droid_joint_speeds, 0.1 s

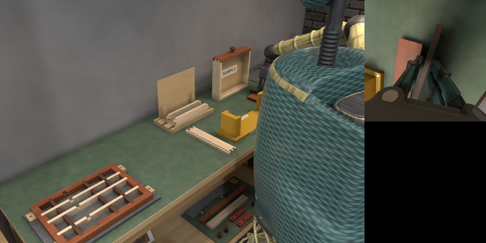R joints 105 50 47 74 -57 -63 -5, 830 -474 32, -6 20 -98, 25 -94 -21, 25. Torso joints 656. Base. Camera -533 703 876, 78 -38 -51, -45 -89 -2

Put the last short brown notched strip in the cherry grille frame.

[0.00, 0.00, 0.00, 0.00, 0.00, 0.00, 0.00, 1.00, 0.000, 0.000, 0.000, 0.00]
